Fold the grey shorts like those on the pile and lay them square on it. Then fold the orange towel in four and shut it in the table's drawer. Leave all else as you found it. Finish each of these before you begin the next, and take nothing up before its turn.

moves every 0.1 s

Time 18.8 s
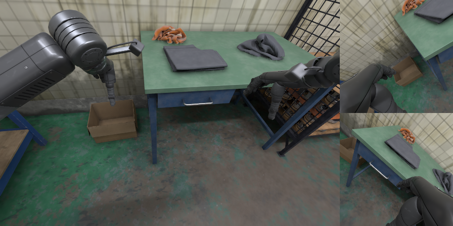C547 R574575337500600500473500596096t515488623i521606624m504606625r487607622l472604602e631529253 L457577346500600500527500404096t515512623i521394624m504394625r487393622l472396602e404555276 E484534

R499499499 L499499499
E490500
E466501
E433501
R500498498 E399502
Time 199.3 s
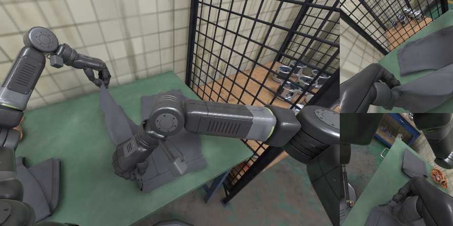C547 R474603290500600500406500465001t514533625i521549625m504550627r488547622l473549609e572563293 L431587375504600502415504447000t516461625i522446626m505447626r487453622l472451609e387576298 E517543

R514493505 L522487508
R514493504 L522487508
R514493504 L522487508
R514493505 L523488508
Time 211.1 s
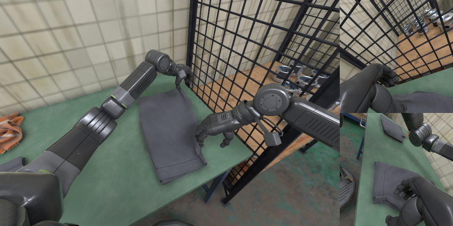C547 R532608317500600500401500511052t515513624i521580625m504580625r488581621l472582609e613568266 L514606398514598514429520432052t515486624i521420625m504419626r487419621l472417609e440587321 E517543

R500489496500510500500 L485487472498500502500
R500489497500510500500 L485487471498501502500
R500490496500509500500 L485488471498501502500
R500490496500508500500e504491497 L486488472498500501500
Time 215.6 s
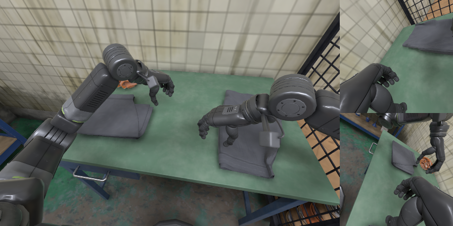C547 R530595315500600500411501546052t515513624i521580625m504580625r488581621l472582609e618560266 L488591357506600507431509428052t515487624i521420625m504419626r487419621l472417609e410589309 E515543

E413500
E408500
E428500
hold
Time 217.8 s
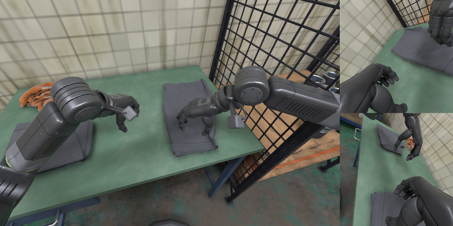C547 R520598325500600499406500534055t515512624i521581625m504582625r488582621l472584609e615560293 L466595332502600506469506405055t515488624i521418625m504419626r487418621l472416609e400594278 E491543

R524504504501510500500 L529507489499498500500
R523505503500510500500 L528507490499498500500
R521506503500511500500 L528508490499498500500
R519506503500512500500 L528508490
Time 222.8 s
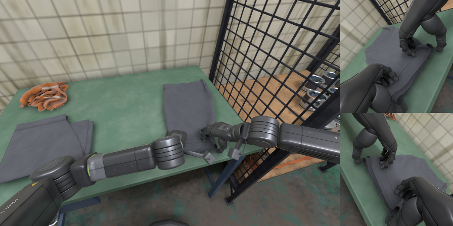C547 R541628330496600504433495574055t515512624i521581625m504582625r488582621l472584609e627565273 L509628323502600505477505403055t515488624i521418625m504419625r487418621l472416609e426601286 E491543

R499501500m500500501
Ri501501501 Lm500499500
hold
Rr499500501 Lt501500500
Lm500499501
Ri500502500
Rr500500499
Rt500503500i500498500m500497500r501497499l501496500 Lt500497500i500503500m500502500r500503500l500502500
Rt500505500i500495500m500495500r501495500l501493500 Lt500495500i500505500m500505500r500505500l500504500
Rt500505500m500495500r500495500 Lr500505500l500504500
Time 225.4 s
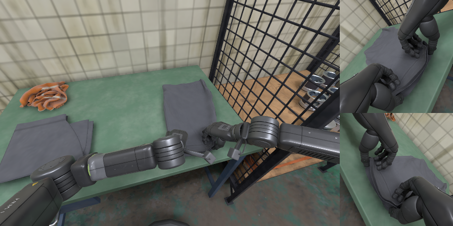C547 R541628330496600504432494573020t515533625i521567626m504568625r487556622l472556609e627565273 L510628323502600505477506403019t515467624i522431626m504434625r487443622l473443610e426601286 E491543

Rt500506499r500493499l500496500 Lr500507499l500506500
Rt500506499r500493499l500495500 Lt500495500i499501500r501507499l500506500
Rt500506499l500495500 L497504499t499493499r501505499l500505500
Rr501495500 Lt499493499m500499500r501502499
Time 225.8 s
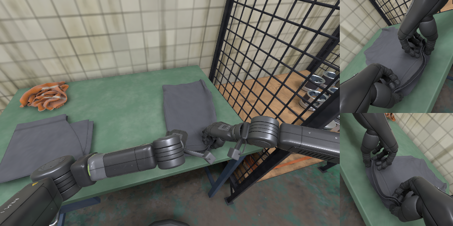C547 R541628330496600504432494573014t516538624i521567626m504568625r487550622l472551609e627565273 L510628323502600505477506403015t516462625i521430626m504434625r487446623l472450610e426601286 E491543

Rt499504500 Lt499493499
Rt499504500 L497503499t500493500
Rt499505500r500498499 Lt500493500
Rt499506500
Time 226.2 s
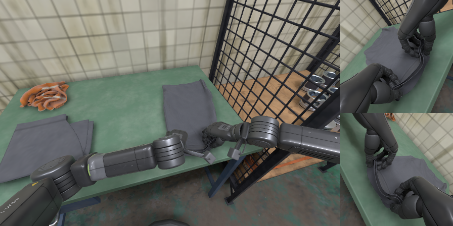C547 R541628330496600504432494573012t516541625i521567626m504568625r487549623l472549609e627565273 L510628323502600505477505403012t515458626i521430626m504433625r488445623l472451610e426601287 E491543

Rt499506499 L498504499t500492497i500506499m500502500r500493499l500492500
Rr500501499l500501500 Lt502476489i499516496m500507498r500495499l500487500
Rt501515494i499488497m500496499r500512499l501512500 L497503499t504465481i499523493m500511497
Rt503527486i499481494m500492498 L497503499t504465480i499524492m500512496r500501499
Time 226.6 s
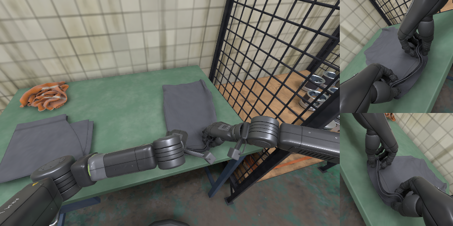C547 R541628330496600504432494573004t516548623i521567626m504567625r487554621l472555609e627565273 L510628323502600505477506403001t516449623i521432626m504433625r488440622l472439610e426601286 E491543

Rt505535478i499475491m500489496 Lr500504499
Rt505531480l500504500 L497504499
hold
Lt504468480r500501500
Lr500499500
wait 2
L497503499m501513496r501502499
Lr501503499
hold
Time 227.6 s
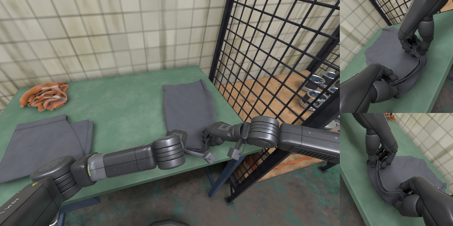C547 R541628330496600504432494573000t516551622i522566626m504566625r487560621l472562609e627565273 L510628323502600505477506403001t517448623i522432626m504433625r488442621l472438610e426601286 E491543

L497504499r500503499l501501500
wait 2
R502500500499501499500 L497501499r500501500
R502497500 L497497499499499501500
R502491500499502498500 L497491498499498501500
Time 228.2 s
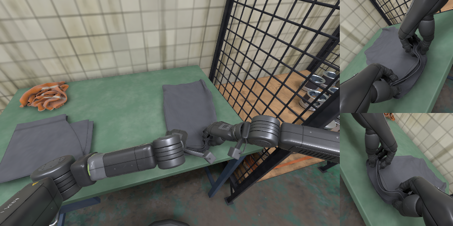C547 R541627329496600504433495574000t516552622i522566626m504566625r487560621l472562609e627565273 L509627323502600505477505403001t517448623i522432626m504434626r488443621l473439610e426601286 E491543

R502485500500502498500 L497486498i498525492
R501482499500502499500t504528482 L497483498499498501500
R501481499 L497481498t504467480
R501481499500502499500 L497481498500498500500i499525491
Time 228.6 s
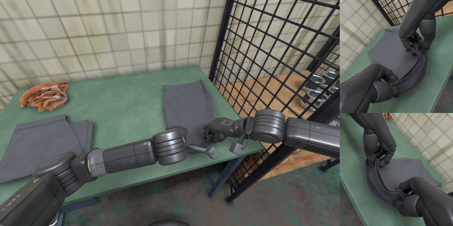C547 R541621329497600503434495575000t516552622i522566626m504566625r487560621l472562609e627563272 L509621322501600504479504402000t516448623i521432626m504435625r488444621l473439610e428599288 E491543

R502481500499502500500 L497481498m500512495
R501481499498503501500 L496481498500497499500
R501481499498503502500 L496481498499497497500e501493505
R501481498498503502500 L496481498499497497500e497488508
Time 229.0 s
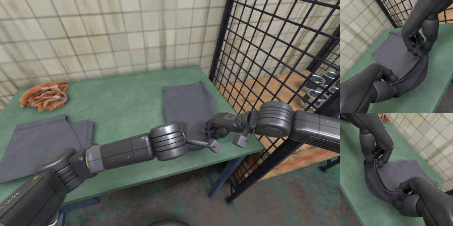C547 R541614328494600501437496578000t516552622i522566626m504566625r487561621l472562609e628561272 L509613321504600504482505402000t516448623i521432626m504435625r488444621l473439610e429597290 E491543

R501480499499503502500 L496481498499497497500e495481511
R501481499499503502500 L496482497500497497500e494478512
R501481498498503501500 L496482497500497497500e493477511
R500481498498502501500 L496481497499498498500e494476511
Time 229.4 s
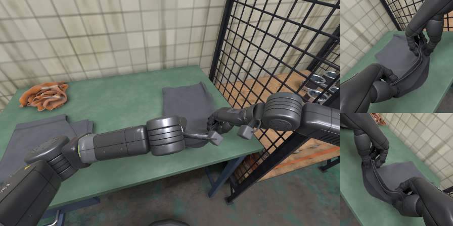C547 R541606328491600499440496580000t516552622i523566626m504566625r487561621l472562609e629559271 L508607320508600504486505401000t516448623i521432626m504435625r488444621l473439610e426589294 E491543

R500481498499502502500 L496481497499498498500e495475510
R500481498499502502500 L496481497499498498500e494475509
R500481498499502501500 L496481497500498498500e494474509
R500481498498502501500 L496481497500498498500e494473508
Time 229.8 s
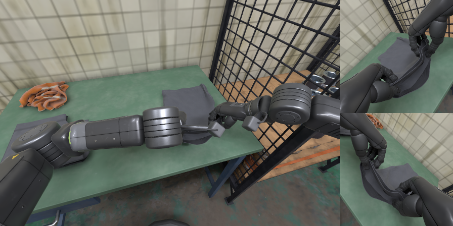C547 R540599327488599497442496581000t516552622i523566626m504566625r487561621l472562609e629557270 L508599320511599503488505401000t516448623i521432626m504435625r488444621l473439610e424579298 E491543

R500482497498502501500 L496482497500498498500e495474507
R500484498499502501500 L497484498499498498500e496477505
R500489498 L497489498e497484504
R500493499500501500500 L497493498e498490502
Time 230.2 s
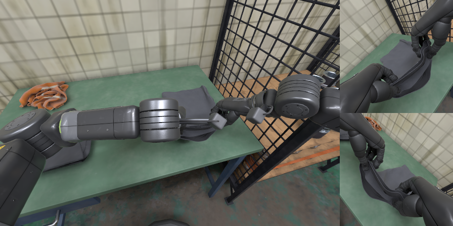C547 R540594326487599496443496582000t516552622i522566626m504566625r487561621l472562609e629556270 L508594319514599503490504401000t516448623i521432626m504435625r488444621l473439610e422570300 E491543

L497497498500499500500
L498498499
R501498500
hold
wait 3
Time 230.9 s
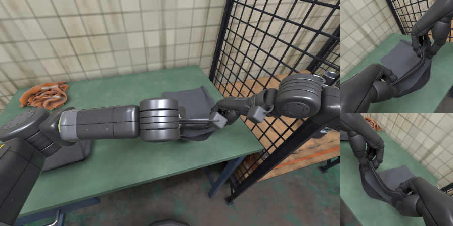C547 R540594326487599496444496582000t516552622i522566626m504566625r487561621l472562609e629556271 L508594319514599503490504401000t516448623i521432626m504435625r488444621l473439610e422570300 E491543

R500496499 L498496498e500494501
R501492498 L498492497e499487503
R501487496 L499487495500500500500e499479504
R501484494499500499500 L499485493499500500500e500474504
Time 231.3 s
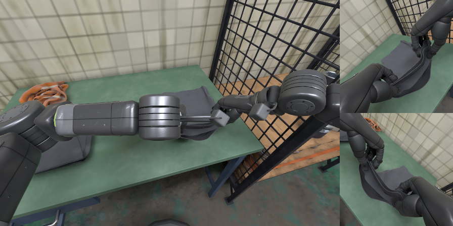C547 R540591325487599496444496582000t516552622i522566626m504566625r487561621l472562609e629555270 L508591318514599502490504401000t516448623i521432626m504435625r488444621l473439610e422565301 E491543

R500482493 L500483493e500470503
R500482493 L500482493e500468503
R500482493 L500482493499500500500e499470502
R500483494499500499500 L500483493e502476501
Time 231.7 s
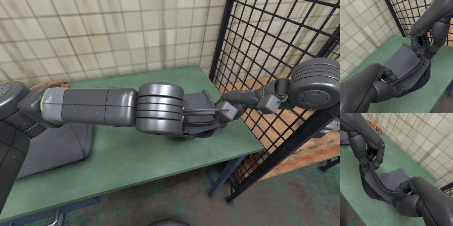C547 R540585323487599495444497582000t516552622i522566626m504566625r487561621l472562609e629554270 L508585315514599501490503401000t516448623i521432626m503435625r488444621l473439610e422553302 E491543

R500482494 L500482494499500500500e501477500
R500483494 L500483493499500500500e501475499
R500483493499500500500 L500483493499499500500e502477499
R499483493 L501484493499499500500e505482499
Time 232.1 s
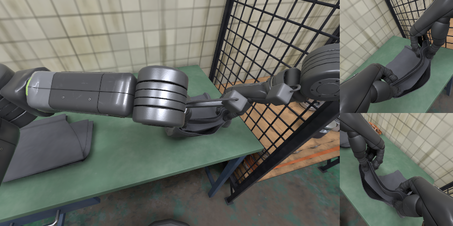C547 R541578320488599493444499583000t516552622i522566626m504566625r487561621l472562609e629553271 L509578313514599500491501400000t516448623i521432626m503435625r488444621l473439610e422544302 E491543

R499487494499500499500 L501487495499500500500e503486499
R499490496 L500490496e500489499
R499495498 L499494498e501492499
R499496499
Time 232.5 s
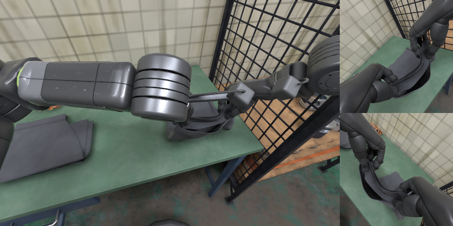C547 R541575319488599493444500583000t516552622i522566626m504566625r487561621l472562609e628552272 L509575312514599499490501400000t516448623i521432626m503435625r488444621l473439610e423540301 E491543

hold
hold
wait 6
R498499502 L498499502
R497499507 L497499506
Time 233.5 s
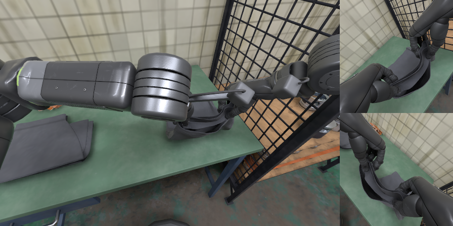C547 R541575320488599493444500583000t516552622i522566626m504566625r487561621l472562609e628552272 L509575313514599499490501400000t516448623i521432626m503435625r488444621l473439610e422539301 E491543

R495499513 L495499512
R493499517 L493499517
R493500519 L492500519
R493500520 L493500519
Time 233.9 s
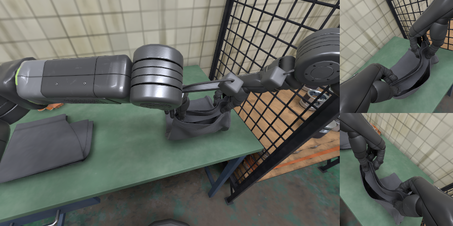C547 R539575326489599492443500582000t516552622i522566626m504566625r487561621l472562609e625553278 L507575319514599499490500400000t516448623i521432626m503435625r488444621l473439610e420541300 E491543

R493500520 L494500518
R493499519500500500500 L494499518
R493500518 L493500518
R493500519 L493500518
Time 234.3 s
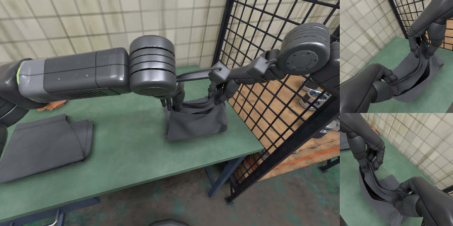C547 R536576335488599492443500582000t516552622i522566626m504566625r487561621l472562609e621554284 L505576327514599499490500400000t516448623i521432626m503435625r488444621l473439610e418542300 E491543

R493500519e492500512 L493500518
R493500519e491499512 L494500518
R493500518e492500511 L493501519
R493501518 L493501519500500499500
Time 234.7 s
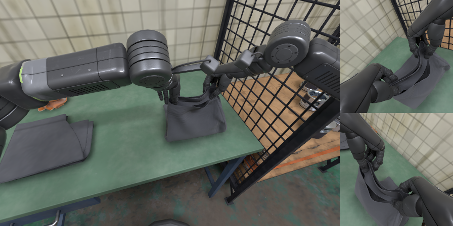C547 R534577342488599492443500582000t516552622i522566626m504566625r487561621l472562609e618554290 L503577334514599499490500400000t516448623i521432626m503435625r488444621l473439610e416544300 E491543

R494501519 L493501518
R493501519 L494501518
R494503518 L494502518
R494504518 L494504518e500501500
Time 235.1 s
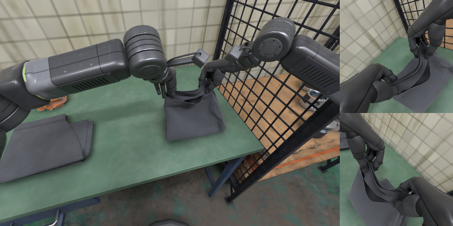C547 R531578351488599492443500582000t516552622i522566626m504566625r487561621l472562609e614555294 L501578343514599499490500400000t516448623i521432626m503435625r488444621l473439610e415546299 E491543

R494505518 L494505518
R494506518 L494506517
R494507518 L494507517
R494507517 L494507517
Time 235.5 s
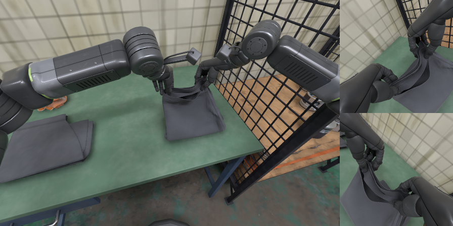C547 R529581359488599492443500582000t516552622i522566626m504566625r487561621l472562609e609557299 L499581350514599498490500400000t516448623i521432626m503435625r488444621l473439610e415547299 E491543

R494508517 L494507517
R494508517 L494508517
R494508517 L494509517
R494508516 L494509516
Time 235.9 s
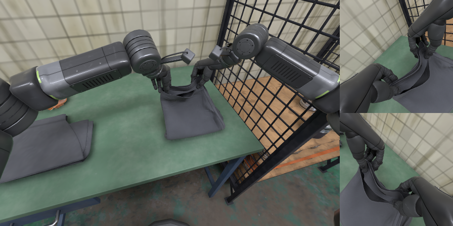C547 R527585366488599492443500582000t516552622i522566626m504566625r487561621l472562609e605558302 L496585358514599499490500400000t516448623i521432626m503435625r488444621l473439610e416550300 E491543

R494509516 L494509516
R494510515 L494509516
R494510515 L494510516
R495510515501500500500 L494510515501499500500
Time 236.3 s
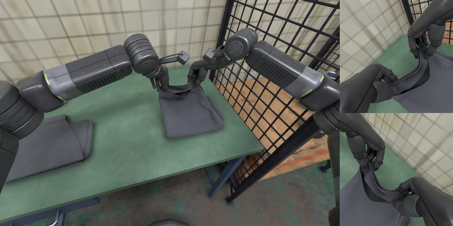C547 R525589373488599492443500582000t516552622i522566626m504566625r487561621l472562609e601560305 L495589365514599499490500400000t516448623i521432626m503435625r488444621l473439610e417553300 E491543

R495511515 L495511514e504504501
R495511515 L495512514502500500500e503504501
R495512514501500501500e490503506 L495512514
R495512514 L494513514
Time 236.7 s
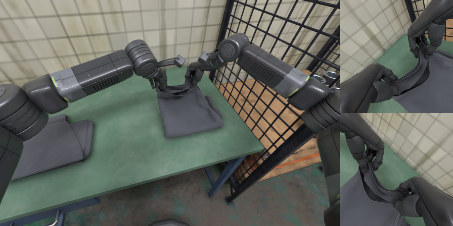C547 R523594379488599492443499582000t516552622i522566626m504566625r487561621l472562609e596562308 L493594371514599500490501400000t516448623i521432626m503435625r488444621l473439610e419554300 E491543

R495512513502500500500 L495512513
R495513513 L495513513501500500500
R495513513501501500500 L495513513
R495513513501500501500 L495514513
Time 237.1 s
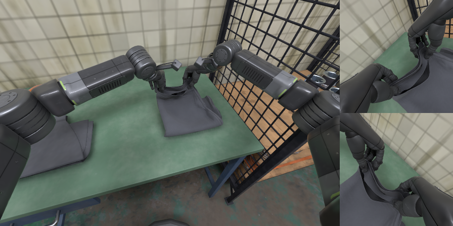C547 R522600386488599494443498582000t516552622i522566626m504566625r487561621l472562609e592564310 L491600377514599501490502400000t516448623i521432626m503435625r488444621l473439610e421558301 E491543

R495514512501500501500 L495514512501500500500
R496514512 L495514511502500499500
R496514512502500500500 L495514511
R496515512502500501500 L495515512502499500500
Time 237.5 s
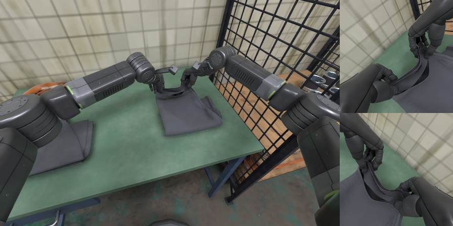C547 R520607391487599495443497582000t516552622i522566626m504566625r487561621l472562609e587567312 L489606383515599502490503401000t516448623i521432626m503435625r488444621l473439610e423561301 E491543

R495515511 L496515511502499500500
R496515511501501501500 L497515511502500500500
R496515510502500500500 L496515510502500500500
R496516510502500500500 L496516510502500500500
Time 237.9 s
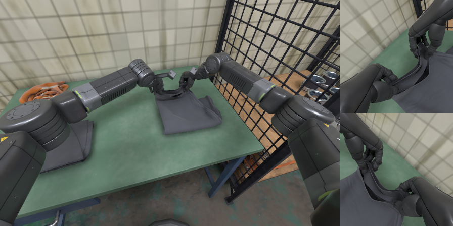C547 R519614396485599496444495582000t516552622i522566626m504566625r487561621l472562609e583571313 L488614388514599504490505401000t516448623i521432626m503435625r488444621l473439610e426565301 E491543

R496516509502500501500 L496515509502500499500
R497516509 L496516508502500499500
R498513506502500501500 L497513506502500500500
R498508504 L498509504502500500500
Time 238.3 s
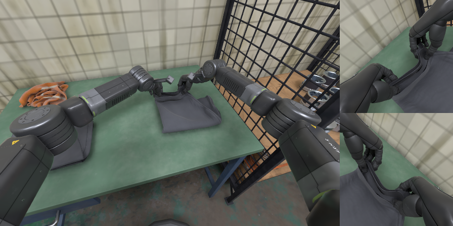C547 R518620400484599498444493582000t516552622i522566626m504566625r487561621l472562609e578574314 L487619391515599506490508401000t516448623i521432626m503435625r488444621l473439610e429569301 E491543

R499503501
hold
L499498499
hold
hold
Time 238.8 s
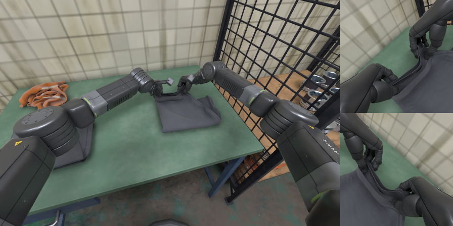C547 R518622401484599499444492582000t516552622i522566626m504566625r487561621l472562609e577574314 L487621392515599507490509401000t516448623i521432626m503435625r488444621l473439610e430570301 E491543

hold
R499499499
Rt503518489i498482494m500493498r501501500l500502500 Lt503478488i500520494m501509497r500497500l500498500
Rt501494499i498493497m500499499r501506500l500506500 Lt500504498i500509497m501502498r500491501l499493500
Rt500476502i499502499m500503500r500509500l500509500 Lt500521501i500500499m501497499r500487501l500490500
Rt500473503i499504500m500504501r500508500l500508500 Lt499527501i500498500m500496500
Rt500474502i500506500 Lt499527501m500495501r500494500
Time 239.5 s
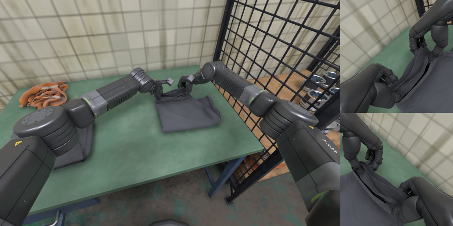C547 R517622401484599499444492582012t516539623i521565625m504567624r487567621l472569609e577575314 L487621392515599507490509401010t516459623i521434625m504434624r488434622l472431610e430570301 E491543

Rt499488501i500503500 L499499498t499520499i500497500
Rt499497500 Lt499510499i500499500
hold
Lt499500501
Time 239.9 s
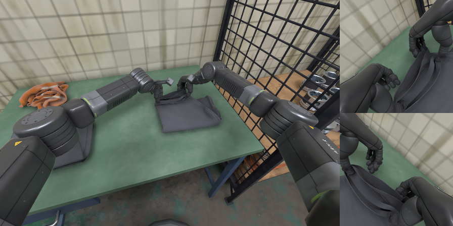C547 R517622401484599499444492582032t515523624i521570625m504569626r488570621l472572609e577574314 L487621392515599507491509401037t515482623i521430626m504430625r488430621l473429610e429570301 E491543

Ri500501500m500499499r500499500l500499500 Lt499498501
Rt500505499i500499500m500498499r500494500l500495500 Lt499497501
Rt501509498i500496499m500497499 Lt499496501
Rt501512497i500494499m500497499l500496500 Lt499497500
